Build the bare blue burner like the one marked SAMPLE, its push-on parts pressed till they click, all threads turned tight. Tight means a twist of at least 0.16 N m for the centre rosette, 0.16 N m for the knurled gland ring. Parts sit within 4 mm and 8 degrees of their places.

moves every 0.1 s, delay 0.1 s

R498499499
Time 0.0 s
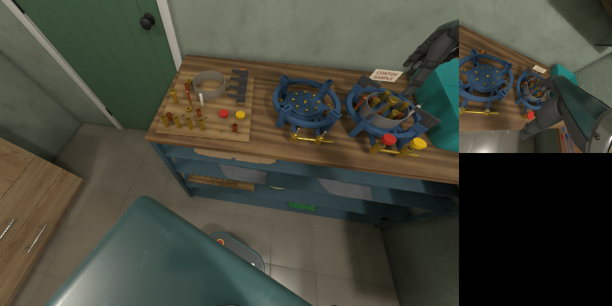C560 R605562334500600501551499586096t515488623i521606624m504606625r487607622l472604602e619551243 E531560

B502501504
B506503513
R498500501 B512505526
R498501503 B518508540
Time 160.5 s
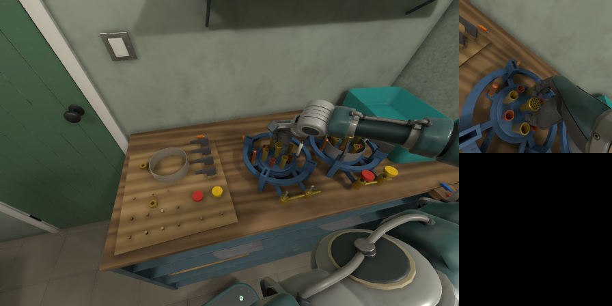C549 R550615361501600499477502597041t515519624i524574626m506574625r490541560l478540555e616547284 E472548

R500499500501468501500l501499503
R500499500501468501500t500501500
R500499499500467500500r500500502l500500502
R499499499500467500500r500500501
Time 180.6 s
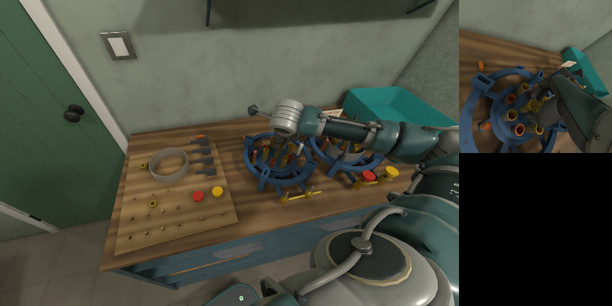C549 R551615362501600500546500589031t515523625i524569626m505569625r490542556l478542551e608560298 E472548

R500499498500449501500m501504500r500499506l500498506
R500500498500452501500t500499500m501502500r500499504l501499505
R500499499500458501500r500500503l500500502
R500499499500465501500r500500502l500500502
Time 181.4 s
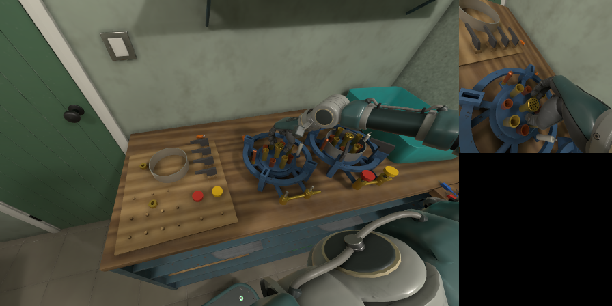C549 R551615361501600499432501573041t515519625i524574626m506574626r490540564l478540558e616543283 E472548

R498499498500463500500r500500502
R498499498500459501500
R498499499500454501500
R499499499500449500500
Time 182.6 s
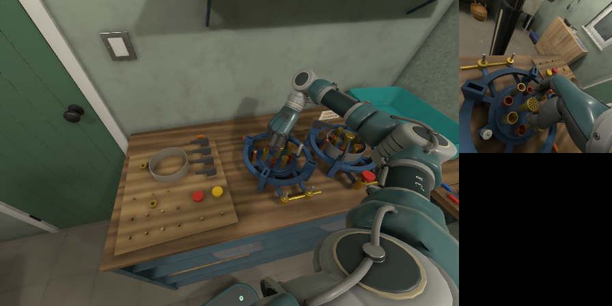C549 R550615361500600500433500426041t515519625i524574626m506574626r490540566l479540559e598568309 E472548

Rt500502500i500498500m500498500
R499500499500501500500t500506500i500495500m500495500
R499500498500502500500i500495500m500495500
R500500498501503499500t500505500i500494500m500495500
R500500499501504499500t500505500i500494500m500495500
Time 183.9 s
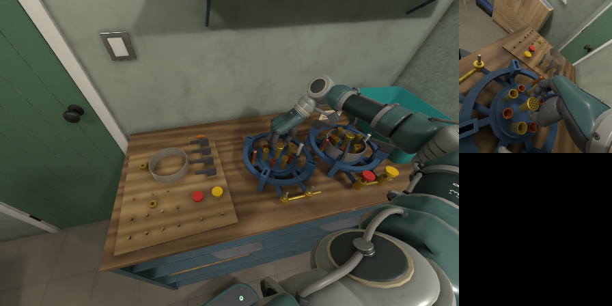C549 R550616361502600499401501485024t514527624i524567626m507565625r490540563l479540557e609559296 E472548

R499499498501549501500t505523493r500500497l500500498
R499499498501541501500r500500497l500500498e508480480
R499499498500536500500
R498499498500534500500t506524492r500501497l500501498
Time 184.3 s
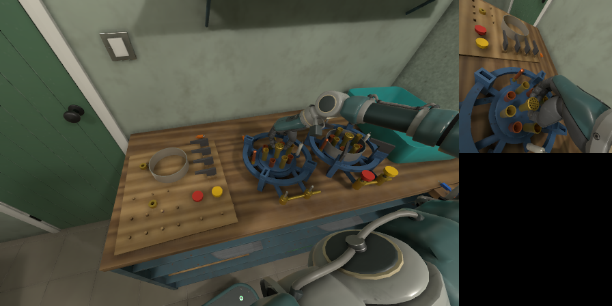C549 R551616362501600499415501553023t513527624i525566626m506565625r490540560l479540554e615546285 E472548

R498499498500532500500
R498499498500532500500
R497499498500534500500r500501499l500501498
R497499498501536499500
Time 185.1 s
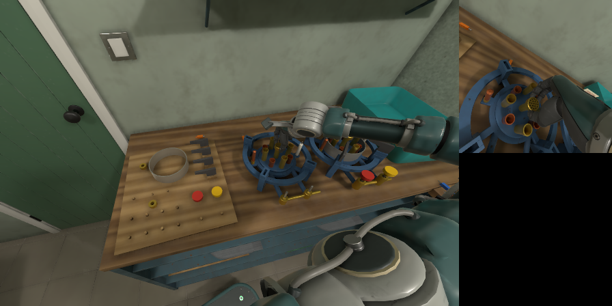C549 R551616361500600499511501599023t513527624i525566626m505564625r490542556l478542551e613549289 E472548

R498499500500552499500t507524492i497486496r500501500e472542538
R497499501500543499500
R497499501500529499500
R498499500500514499500
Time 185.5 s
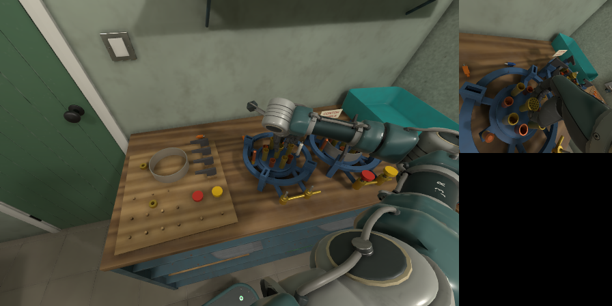C549 R551616361500600500576500565023t513527624i524566626m505564625r490543556l478542551e603566303 E472548

hold
hold
R499498500500499500500t507520495i499489497m501493498
R499497500500497500500t503508498i499496499m500497499
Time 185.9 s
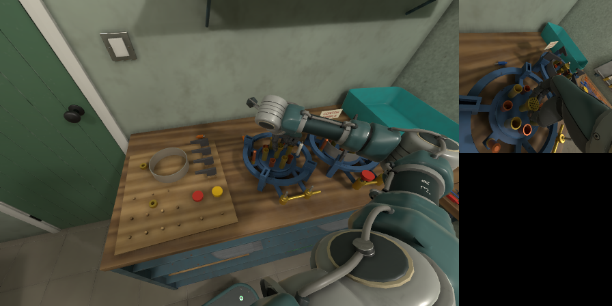C549 R551616361500600500583500555023t513527624i523566626m505564625r490543556l478542551e601569306 E472548

R499497500500492500500t499500500i500501500m500501500
R499498500500485500500t499499500
R499498500500474500500t500499500i500502500m500502500
R499498499500463500500t500499500i500502500m500502500
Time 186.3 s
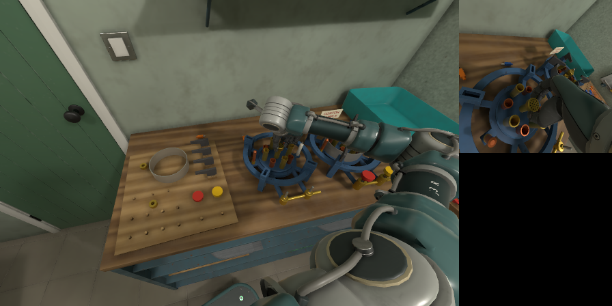C549 R551615361500600500573500569028t513524625i524568626m505567625r490543556l478542551e603566303 E472548

R500499498500455500500t500496500i500505500m500505500r500500501l500500501
R500499498500450500500t501494499i500506499m500508499r500499502l500498504
R500499498500448501500i500504500m501506500r500498506l500499503
R500499498500450501500t501498500i500502500r500499504l501498505
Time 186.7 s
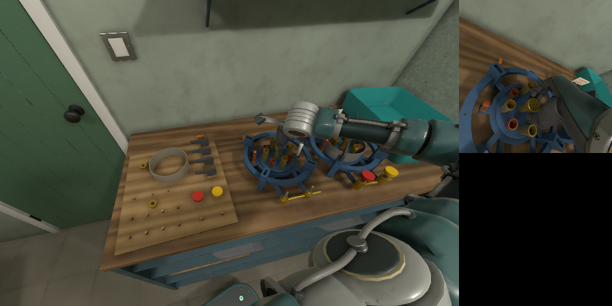C549 R551615361501600499513501599038t514520624i524573625m505573625r490542558l478541553e613552291 E472548

R500499499500457501500t501500500l501500503
R500499499500463501500r500500502l500500503
R500499500501467501500l500500502
R500499500501469501500r500500502
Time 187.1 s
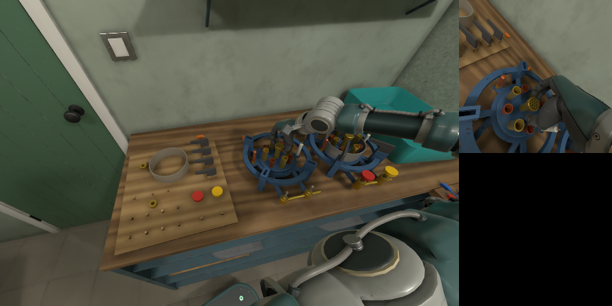C549 R551615361501600499452502588041t515519624i524574626m506575625r490541562l478540557e616542283 E472548

R500499499500469500500r500500502l500500501
R499499499500467500500r500500502l501500501
R498500498500464500500r500500502
R498500498500461500500
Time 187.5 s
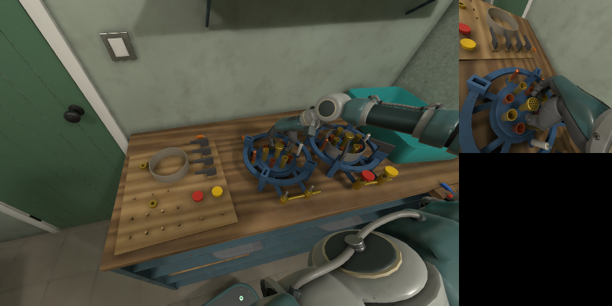C549 R551615361501600499417502555041t515519624i524574626m506575625r490541564l479540558e615544284 E472548

R498499498500455501500r500499501l500499501
R499499499500449501500r500499501
R499500499500448500500
R499500499500450500500
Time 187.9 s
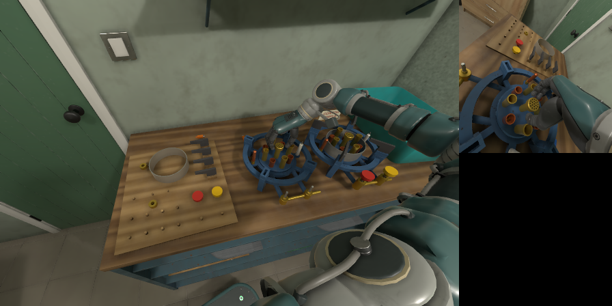C549 R550615361500600499401500489041t515519624i524574626m506575625r490540566l479539560e611556294 E472548

R499499498500458500500
R500499498500469499500e480515521
R501499498500484499500
R500499498500495499500
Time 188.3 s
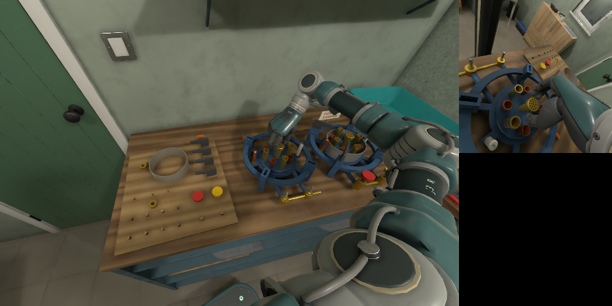C549 R551615361500600500421500438041t515519624i524574626m506575625r490540566l479539560e601566305 E472548

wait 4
R500500499
hold
hold
Ri500499500m500499500
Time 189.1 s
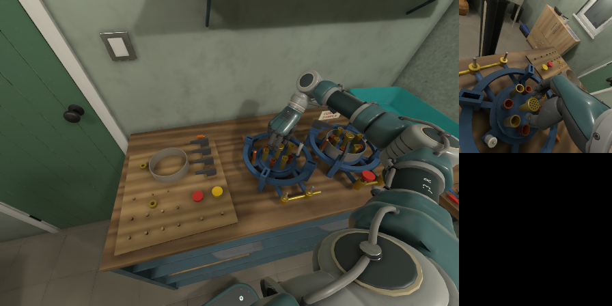C549 R551615361501600499422500437041t515519624i524574626m506575625r490540566l479539560e600567307 E472548

R500500498501501500500t500504500i500494500m500495500
R500501498501502500500m500495500
R500500498500503500500t500504500i500494500m500495500
R499500499500505500500t500504500i500494500m500495500
R499499499500509500500i500494500m500495500
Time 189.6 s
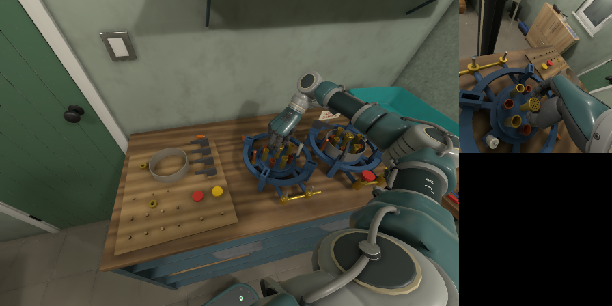C549 R551616361501600500421501439032t515522624i524569626m506570625r490540566l479539560e601566306 E472548

R500499499500515500500t500504500i500499499m500499499
R501499499500524500500t500501500i500497499m500499499
R500499499501532500500t501510498i499492498m500494498r500500499l500501499
R500499499501541500500t502520494i498486496m500488496r500500497l501500497
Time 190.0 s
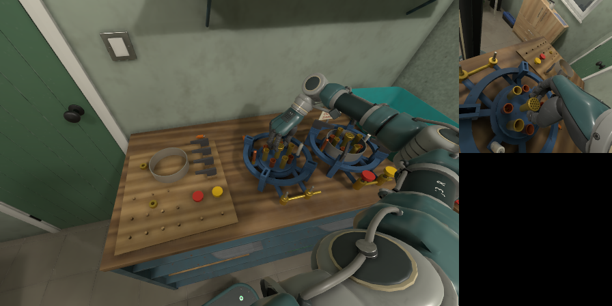C549 R551616361501600499409501459028t515525624i524567626m506568625r490540566l479539560e605563302 E472548

R500499499500548500500t503527491i497483495m499485495
R501499499500549500500r500500497l501501497
R501499499501547500500r500500497l501501497
R500499499501538500500e508479480
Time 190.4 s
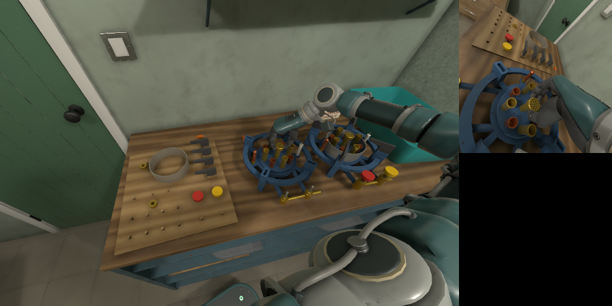C549 R551616361501600499403501524024t515527624i524565626m506566625r490540563l479539557e613551290 E472548

R500499499501523500500r500500497l500500498
R500499499501514500500r500500497l500500498
R500499499500511500500
R500499499500510500500r500501498l500501498
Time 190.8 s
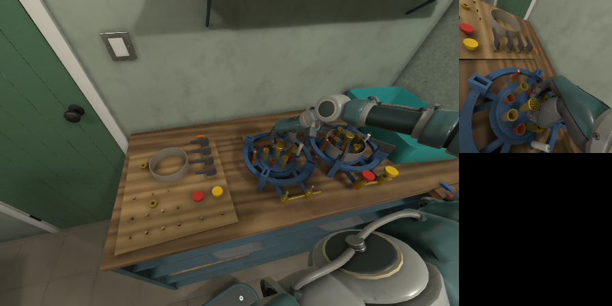C549 R551616361501600500420501560024t515527624i524565626m505565625r490540559l479540554e615544284 E472548

R501499499500510499500
R501499499500510499500
R500499499500510500500r499501499l500501499
R500499499501511500500
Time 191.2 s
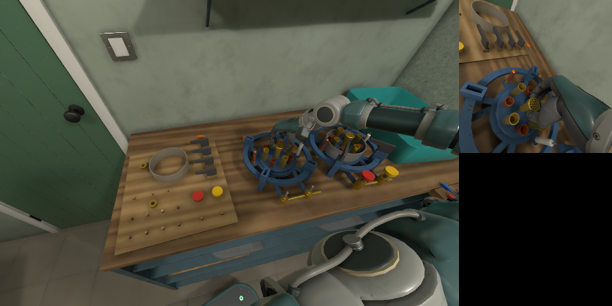C549 R551616361501600499430501572024t515527624i524565626m505565625r490541558l479541552e616542283 E472548

R500499499501513499500
R500499499500520499500m500488495r500501499
R501499499500527500500e501503499
R500500498500532500500
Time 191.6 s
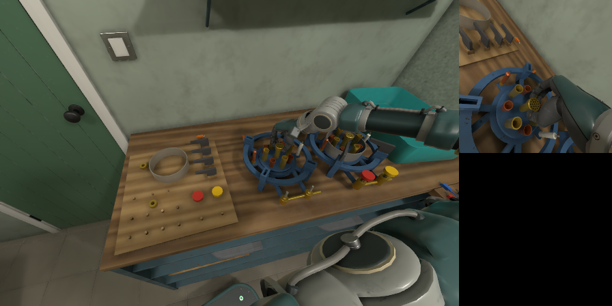C549 R551616361501600499448501585024t515527624i524565626m505565625r490542557l478542551e615541283 E472548

R500500498500538500500
R500499499500543500500
R500499499500546499500
R500499499500546499500
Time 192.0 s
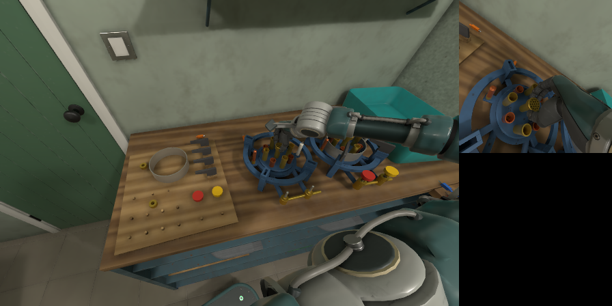C549 R551616361500600500501500600024t515527624i524565626m506565625r490542556l478542551e615547287 E472548

R500499499500546500500
R501499499500545500500e477536531
R501499498500541499500
R501499498499532499500t510527491r500501499
